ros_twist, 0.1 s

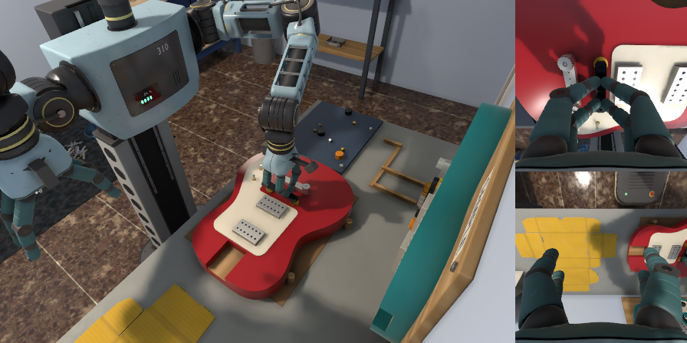R 354 -361 321, 0 0 -100, 0 100 0, 112, tips 19 -66 131, 19 66 131, -19 66 131, -19 -66 131. L 460 30 79, 0 0 -100, -2 -100 0, 0, tips 18 7 131, 19 -8 131, -19 -8 131, -19 7 131. Base. Camera 776 -415 684, -47 53 -71, 80 60 -7

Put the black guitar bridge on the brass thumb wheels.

right_twist: {linear: {x: 0.000, y: 0.000, z: 0.000}, angular: {x: 0.00, y: 0.00, z: 0.00}}
right_gripper: {position: 0.112}
right_thumb: {thumb_x: 0.000, thumb_y: 0.000, thumb_z: 0.000}
right_index: {index_x: 0.000, index_y: 0.000, index_z: 0.000}
right_middle: {middle_x: 0.000, middle_y: 0.000, middle_z: 0.000}
right_ring: {ring_x: 0.000, ring_y: 0.000, ring_z: 0.000}
left_twist: {linear: {x: 0.000, y: 0.000, z: 0.000}, angular: {x: 0.00, y: 0.00, z: 0.00}}
left_gripper: {position: 0.000}
left_thumb: {thumb_x: 0.000, thumb_y: 0.000, thumb_z: 0.000}
left_index: {index_x: 0.000, index_y: 0.000, index_z: 0.000}
left_middle: {middle_x: 0.000, middle_y: 0.000, middle_z: 0.000}
left_ring: {ring_x: 0.000, ring_y: 0.000, ring_z: 0.000}
cmd_vel: {linear: {x: 0.000, y: 0.000}, angular: {z: 0.00}}
